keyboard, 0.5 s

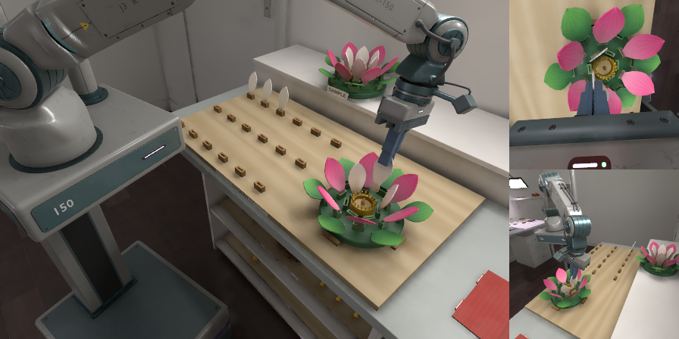R 248 402 519, -18 97 -16, -75 -24 -62, 1. Base. Camera 549, -1 63 77, 100 2 0

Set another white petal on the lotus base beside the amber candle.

> f8 x1
